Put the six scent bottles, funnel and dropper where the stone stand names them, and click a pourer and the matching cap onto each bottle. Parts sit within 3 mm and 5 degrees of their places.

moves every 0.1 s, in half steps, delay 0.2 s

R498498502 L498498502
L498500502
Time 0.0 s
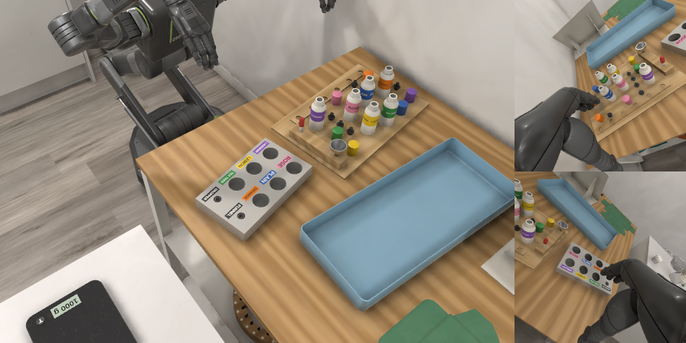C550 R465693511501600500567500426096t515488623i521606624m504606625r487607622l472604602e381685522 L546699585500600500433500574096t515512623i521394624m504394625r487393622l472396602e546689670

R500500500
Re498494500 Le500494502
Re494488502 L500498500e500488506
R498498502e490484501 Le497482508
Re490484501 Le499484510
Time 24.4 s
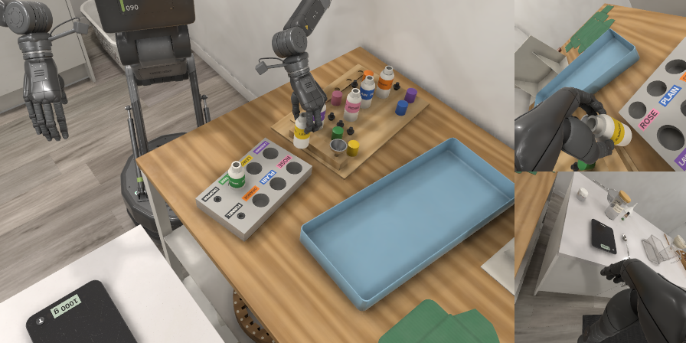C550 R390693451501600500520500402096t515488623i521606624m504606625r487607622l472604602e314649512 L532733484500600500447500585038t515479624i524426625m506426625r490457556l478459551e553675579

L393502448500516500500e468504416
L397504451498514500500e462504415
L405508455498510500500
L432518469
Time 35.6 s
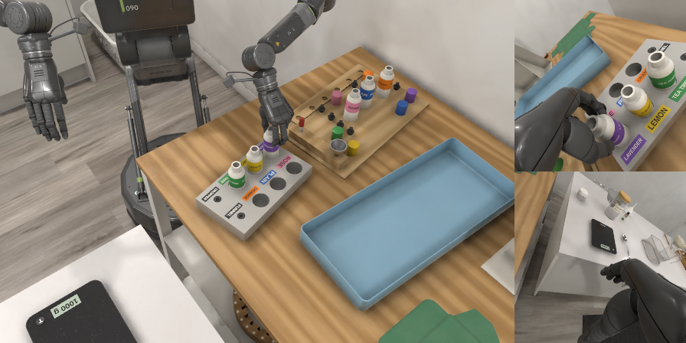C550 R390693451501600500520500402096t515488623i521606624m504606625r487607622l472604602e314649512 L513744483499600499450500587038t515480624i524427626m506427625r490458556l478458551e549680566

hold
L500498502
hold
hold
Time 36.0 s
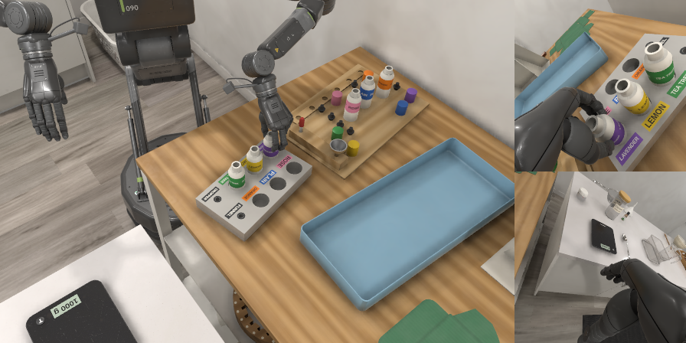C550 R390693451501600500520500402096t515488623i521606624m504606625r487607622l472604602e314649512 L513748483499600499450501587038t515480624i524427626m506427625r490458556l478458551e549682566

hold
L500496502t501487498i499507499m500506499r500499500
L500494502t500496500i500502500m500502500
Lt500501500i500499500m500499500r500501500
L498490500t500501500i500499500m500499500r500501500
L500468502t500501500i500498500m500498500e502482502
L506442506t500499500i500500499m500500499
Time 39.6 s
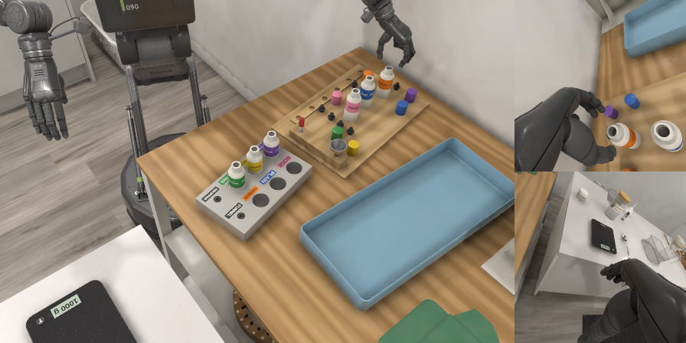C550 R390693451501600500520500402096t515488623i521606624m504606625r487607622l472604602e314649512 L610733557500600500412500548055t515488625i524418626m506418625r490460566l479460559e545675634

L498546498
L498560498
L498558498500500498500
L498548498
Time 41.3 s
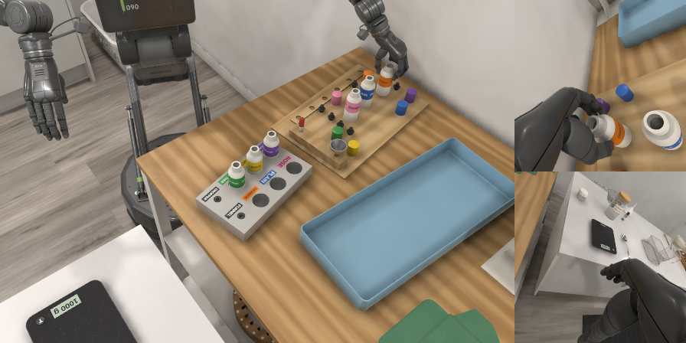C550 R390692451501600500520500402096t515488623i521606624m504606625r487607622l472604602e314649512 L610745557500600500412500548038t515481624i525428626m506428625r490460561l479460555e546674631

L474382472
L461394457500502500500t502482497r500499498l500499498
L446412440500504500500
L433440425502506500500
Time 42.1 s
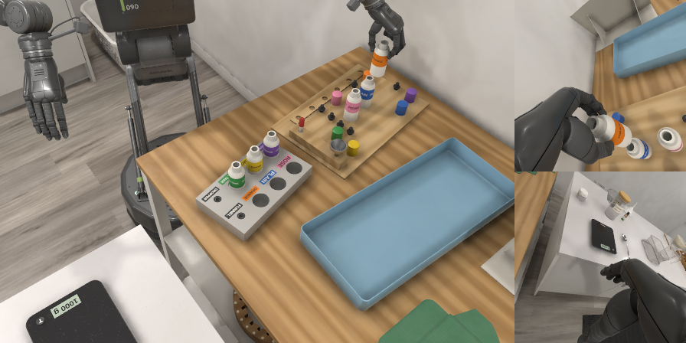C550 R390693451501600500520500402096t515488623i521606624m504606625r487607622l472604602e314649512 L594713539501600500414500551038t515481625i524428626m506428625r490459557l478459551e548673628

L416516410500518500500
L418516410500520500500
L418516410500520500500
L418516410500520500500
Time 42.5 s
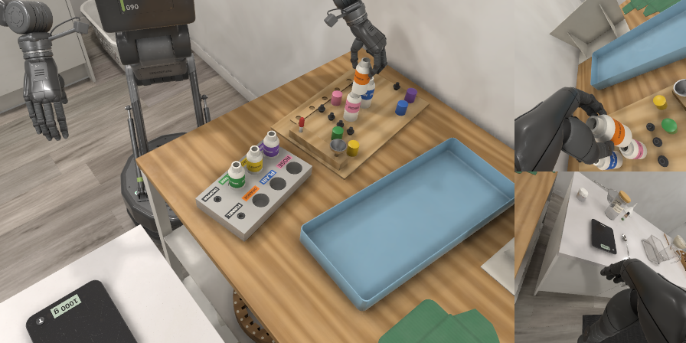C550 R390693451501600500520500402096t515488623i521606624m504606625r487607622l472604602e314649512 L578717522501600500420500561038t515481625i524428626m506428625r490457556l478458551e552673617

L418516412500522500500
L416516412498522500500
L418514412498522500500e504500418
L418516412498522500500e498498416
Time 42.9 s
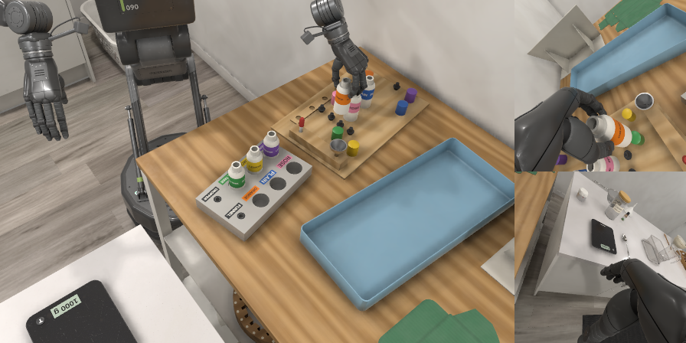C550 R390693451501600500520500402096t515488623i521606624m504606625r487607622l472604602e314649512 L563720504500600501430500571038t515481625i524428626m506428625r490457556l478458551e554674603

L418514410500524500500
L416516412500522500500
L416516412500522500500
L418516414498520500500
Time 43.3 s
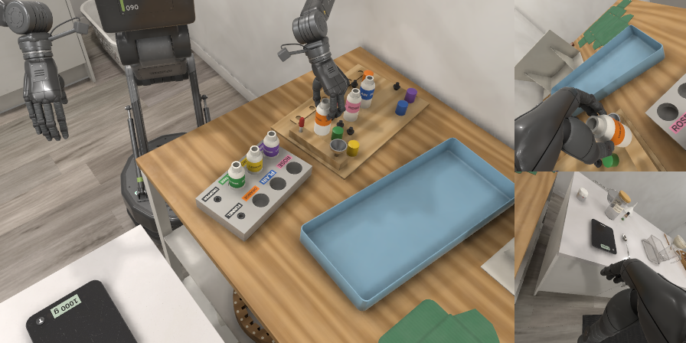C550 R390693451501600500520500402096t515488623i521606624m504606625r487607622l472604602e314649512 L547724487500600500442500581038t515481625i524428626m506428625r490457556l478458551e554674586

L418514412498518500500
L420514414498516500500e464504407
L418516412500516500500e456502405
L418516414500514500500
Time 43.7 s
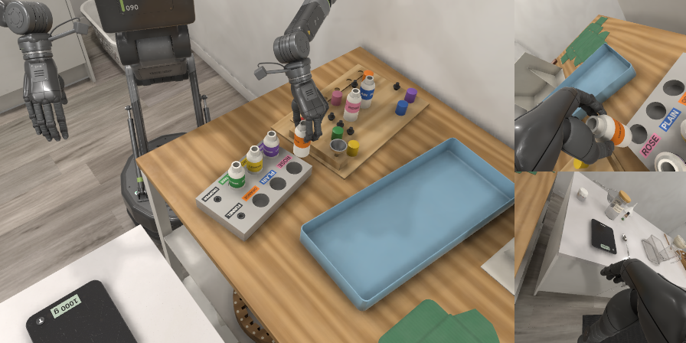C550 R390693451501600500520500402096t515488623i521606624m504606625r487607622l472604602e314649512 L531728470500600500452500588038t515481625i524428626m506428625r490457556l478458551e550676568

L418518414500512500500
L420520414498510500500
L424520417
L434524433498504500500
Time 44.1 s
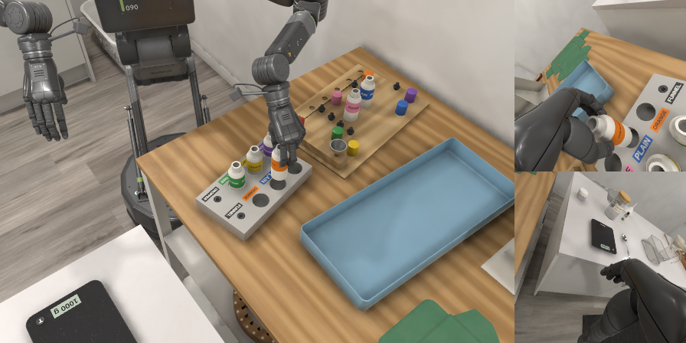C550 R390693451501600500520500402096t515488623i521606624m504606625r487607622l472604602e314649512 L516732452500600501461499592038t515481625i524428626m506428625r490457556l478458551e540677549

L459530459
L483528483e477510478
L496516496
hold
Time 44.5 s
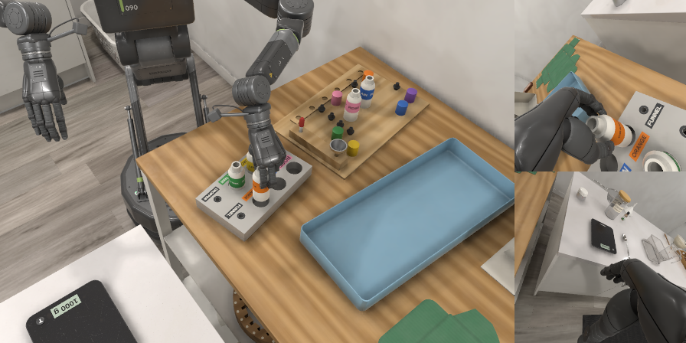C550 R389693450501600500520500402096t515488623i521606624m504606625r487607622l472604602e314649512 L505737440500600501463500593038t515481625i524428626m506428625r490457556l478458551e529681536

hold
hold
L502500502
L504504502498500502500
L504510502
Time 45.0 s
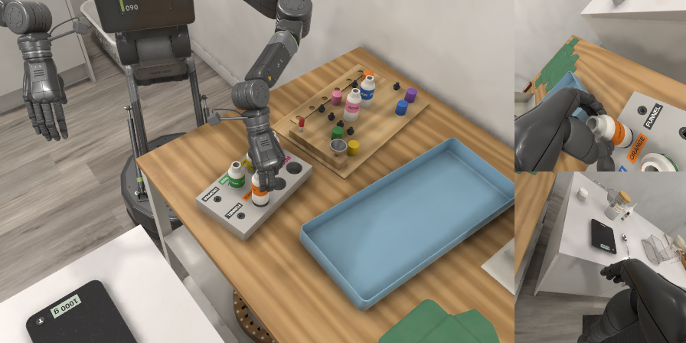C550 R389693451501600500520500402096t515488623i521606624m504606625r487607622l472604602e314649512 L505739440500600500463500593038t515481625i524428626m506428625r490457556l478458551e528681535

L502516502
L500524502
L500532502
L500534502
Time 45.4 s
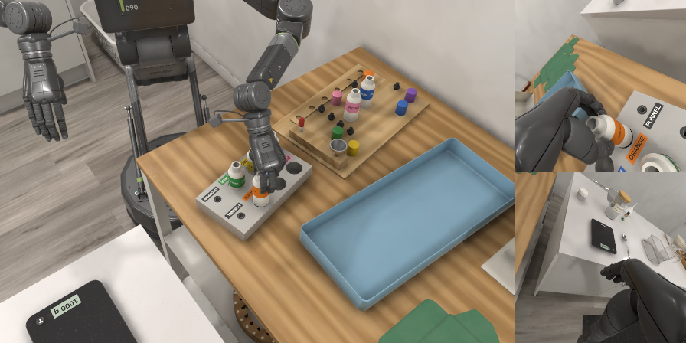C550 R389693451501600500520500402096t515488623i521606624m504606625r487607622l472604602e314649512 L505741440499600499463500593038t515481625i524428626m506428625r490457556l478458551e528682536

L500530502
L500516502
hold
hold
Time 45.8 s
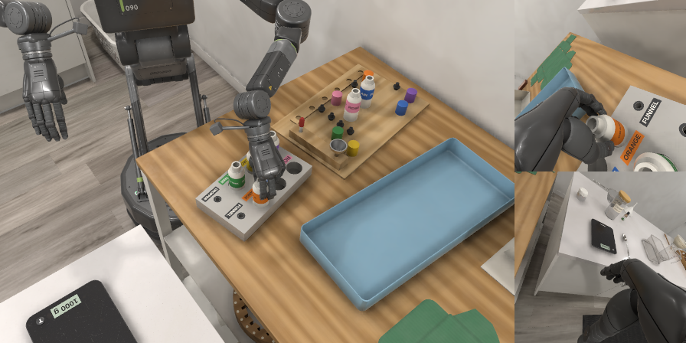C550 R389693451501600500520500402096t515488623i521606624m504606625r487607622l472604602e314649512 L505748440499600499463500593038t515481625i524428626m506428625r490457556l478458551e527686536

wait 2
Lt502486497i500507498m499506498
L500494502t501495500i500502500m500502500
Lt500501500i500499500m500499500
L500490502t500501500i499499500
L502470502t500502500i499498500m500498500
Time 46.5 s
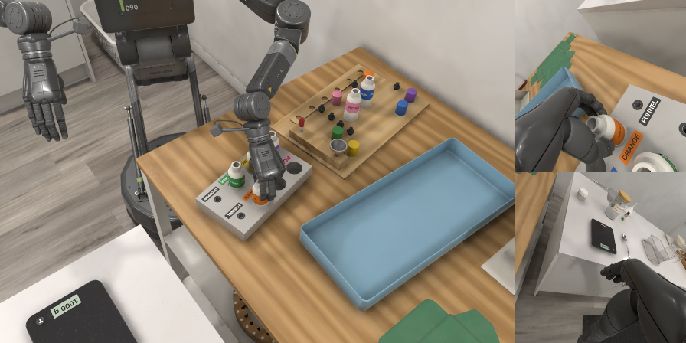C550 R389693451501600500520500402096t515488623i521606624m504606625r487607622l472604602e314649512 L505748440499600499463500593038t515481625i524427625m506428625r490457556l478458551e527686536

L504442504t500499500i499500500m500500499
L515416517t500503500i500497500m500497500e523456514
L528404536500498500500t500507500i500492500m500492500r500501504l501502502
L548416561502496500500t500506500l501503503
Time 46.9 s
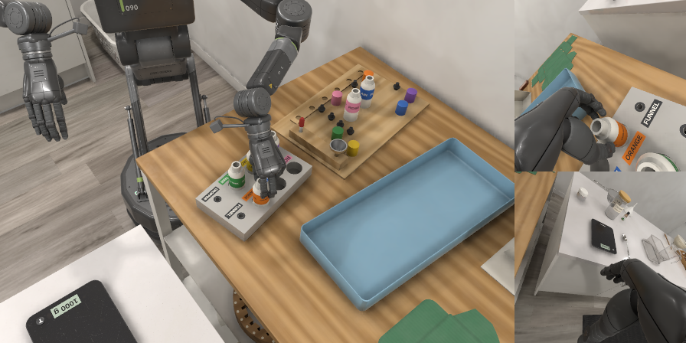C550 R389693451501600500520500402096t515488623i521606624m504606625r487607622l472604602e314649512 L505743440499600499463500593042t515483625i523425626m506426625r490457556l478458551e528684536

L563436579502494500500r500502507l500502505
L574458589500490500500m500498500l500501504
L578472594500488500500r500499503
L578484594500484500500r500500502l501500502
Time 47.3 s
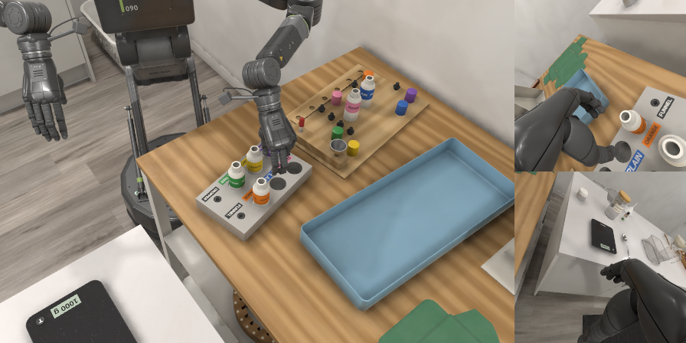C550 R389693451501600500520500402096t515488623i521606624m504606625r487607622l472604602e314649512 L513728450500600499461500592055t515489625i523418626m506419625r490459560l479461554e537676545

L578490594502482500500r500500502e544490589
L576496593502480500500r500501502l500500502e538490591
L576498593502478500500
L576502595502476500500r500501501l500500502
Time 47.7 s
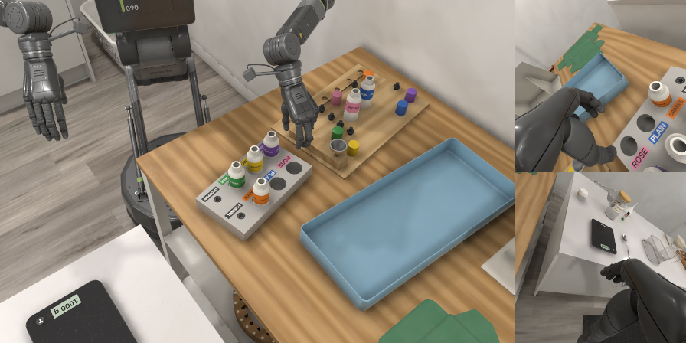C550 R390693451501600500520500402096t515488623i521606624m504606625r487607622l472604602e314649512 L528724467500600499452501588056t515489625i523418626m506418625r490459564l479461558e548675563

L578504596502476500500
L578504596500476500500
L578504596500474500500
L576504595500474500500
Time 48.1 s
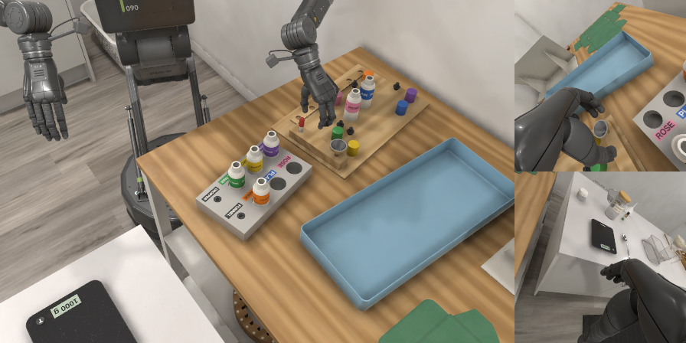C550 R390693451501600500520500402096t515488623i521606624m504606625r487607622l472604602e314649512 L543725485500600499439500579056t515489625i523418626m506418625r490460566l479461560e553674581

L576504593502476500500
L576504593502476498500
L578504596502478498500
L576504593500480500500
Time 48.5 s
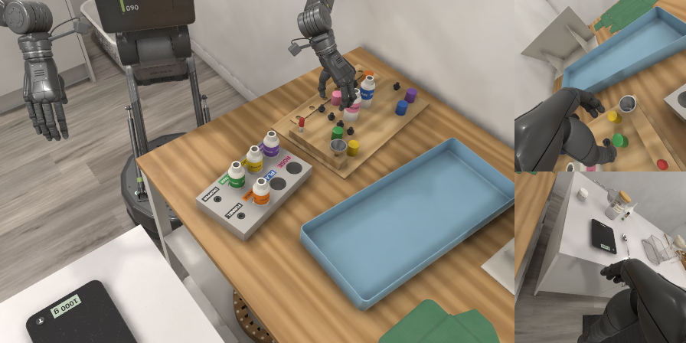C550 R390693451501600500520500402096t515488623i521606624m504606625r487607622l472604602e314649512 L558726504499600499427500568056t515489625i523418626m506418625r490460566l479461560e554674599

L576506593500482500500
L576508593500482500500
L576508593502486500500e479498573
L576508591502490500500e475498568
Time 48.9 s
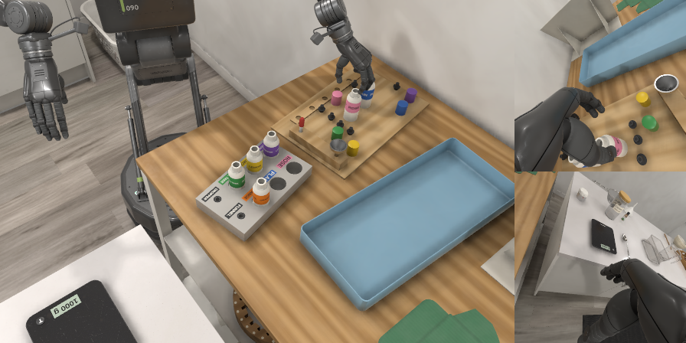C550 R390693451501600500520500402096t515488623i521606624m504606625r487607622l472604602e314649512 L573727522500600499418500557056t515489625i523418626m506418625r490460566l479461560e552673616

L568510585500492498500e476498560
L550518564e483500539
L531520540
L513516515
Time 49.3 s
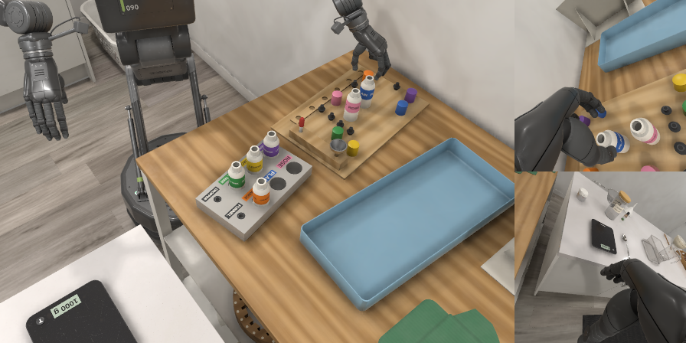C550 R390693451501600500520500402096t515488623i521606624m504606625r487607622l472604602e314649512 L588730539500600500414500550056t515489625i523418626m506418625r490460566l479461560e548673628

hold
hold
hold
hold
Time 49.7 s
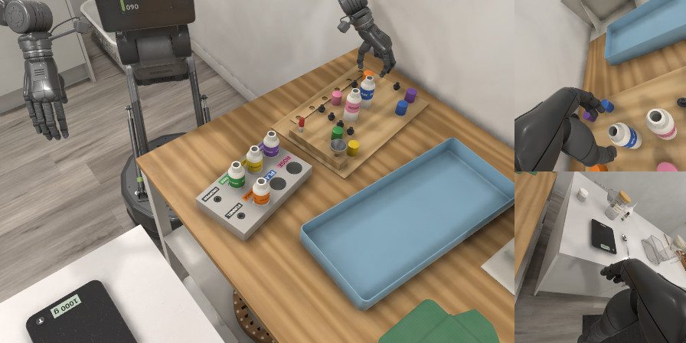C550 R390692451501600500520500402096t515488623i521606624m504606625r487607622l472604602e314649512 L593733545500600500413500550056t515489625i523418626m506418625r490460566l479461560e546673632

hold
hold
L496498498
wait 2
L498496498
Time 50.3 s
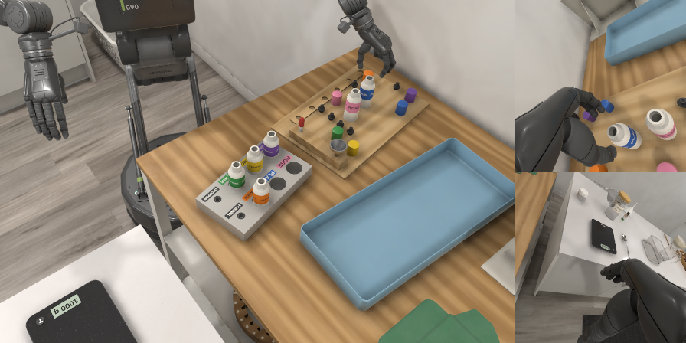C550 R390692451501600500520500402096t515488623i521606624m504606625r487607622l472604602e314649512 L592733545500600500413500550056t515489625i523418626m506418625r490460566l479461560e546673631

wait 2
L498516500
L498536498500502500500
L498556500
L498560498
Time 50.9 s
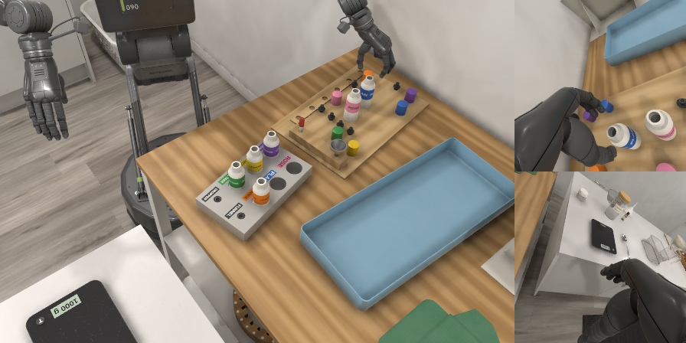C550 R390692451501600500520500402096t515488623i521606624m504606625r487607622l472604602e314649512 L592733544500600500413500550056t515489625i523418626m506418625r490460566l479461560e546673631

L498556500
L498542498500500500500t500498500i500502500m500503500
L498526500t500492500i500508500m500508500
L496514500t500489500i500511500m500512500
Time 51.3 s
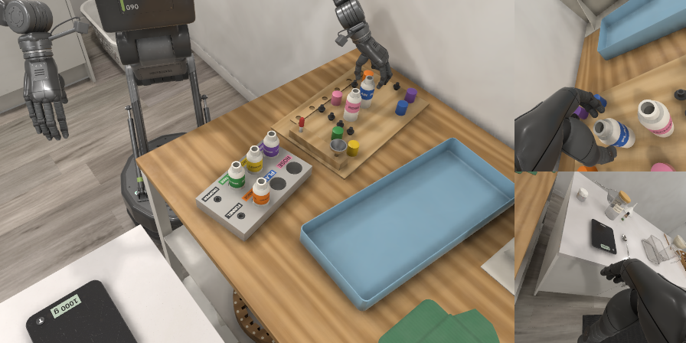C550 R390692451501600500520500402096t515488623i521606624m504606625r487607622l472604602e314649512 L592745544500600500414500551056t515489625i523418626m506418625r490460566l479461560e548672629

L496506500t500489500i500512500m500511500
Lt500496500i500506500m500505500
Lt500497499i500502499m500501499
Lt501490498i500504499m500504498r500499498l500500498
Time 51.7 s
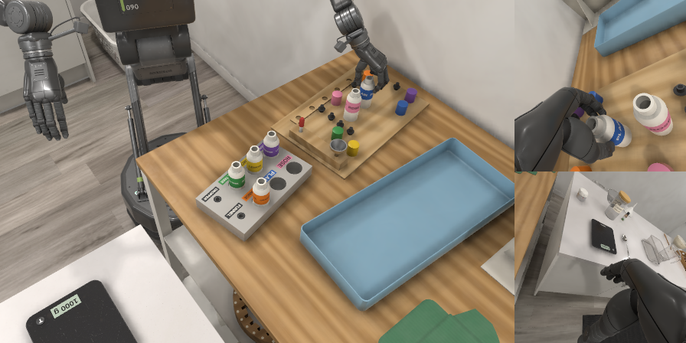C550 R390692451501600500520500402096t515488623i521606624m504606625r487607622l472604602e314649512 L592749544500600500414500550040t515482625i524427626m506427626r490460566l479461560e548673627

Lt501483496i499507498m500507497r500500497l501500497
L498494500t501482496i499508498m500508497r500500497
L498472500t501482496i499510498m500510498r500500497l501499497
L498442498r500500497
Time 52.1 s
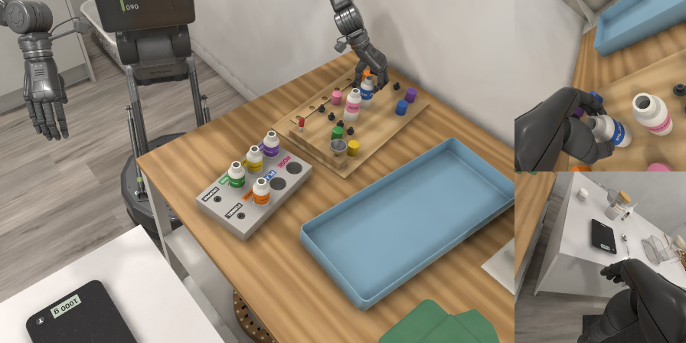C550 R390693451501600500520500402096t515488623i521606624m504606625r487607622l472604602e314649512 L592749544500600500414500550038t515481624i524428625m506428625r490460564l479461558e548673627

L494410494r500500497l500500498
L491390489r500500497l500500498e493504516
L483380481e498506504
L474382470t502482496r500499497l500499498e505508490
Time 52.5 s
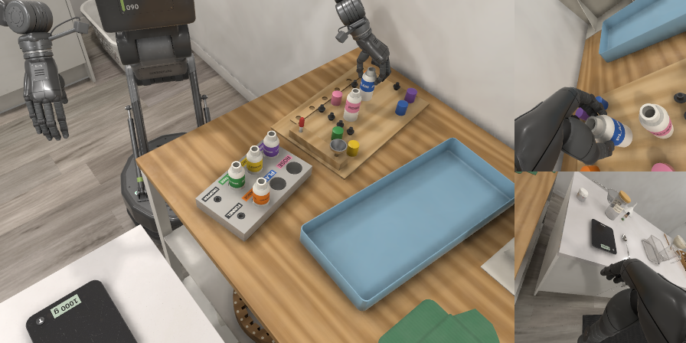C550 R390692451501600500520500402096t515488623i521606624m504606625r487607622l472604602e314649512 L592738544500600500414500550038t515481624i524428625m507428626r490460561l479460555e547672630

L459398453500504500500
L446418436500506500500
L433448421502510500500r499499498l500499498
L426476411502512500500
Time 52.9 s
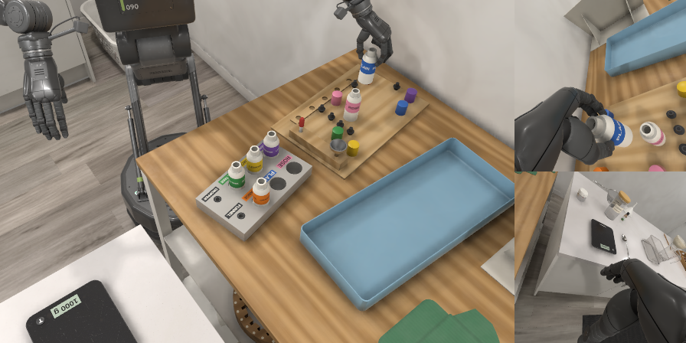C550 R390692451501600500520500402096t515488623i521606624m504606625r487607622l472604602e314649512 L586717537500600500414500552038t515481624i524428625m507428626r490459558l479460553e548673629

L422500406500516500500
L420516406500518500500r500498499
L422522408500520500500
L422522410500522500500
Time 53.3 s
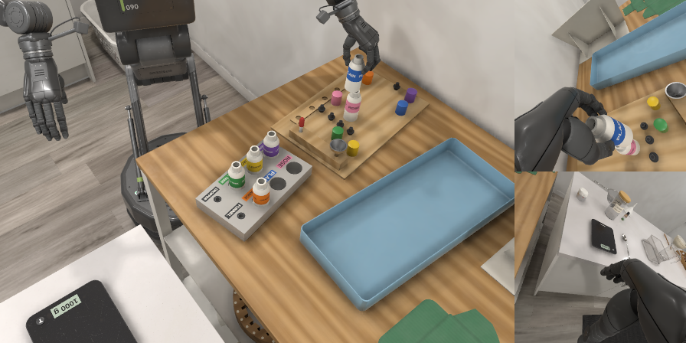C550 R390693451501600500520500402096t515488623i521606624m504606625r487607622l472604602e314649512 L573713520500600500419500559038t516481624i524428625m507428626r490458556l478459551e552673616

L422522410498522502500
L422522410498524500500
L422522410500524500500
L422520410500524500500
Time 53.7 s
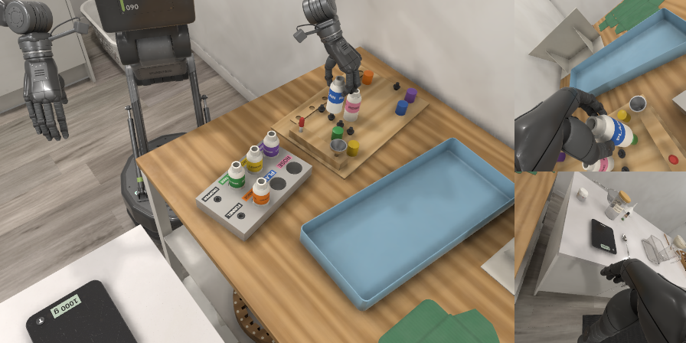C550 R390693451501600500520500402096t515488623i521606624m504606625r487607622l472604602e314649512 L558718503500600500428500570038t516481624i524428625m507428626r490457555l478459551e554673600

L422522410500522500500e490504411
L424520413498522500500
L422520412498520500500
L422520410498518500500
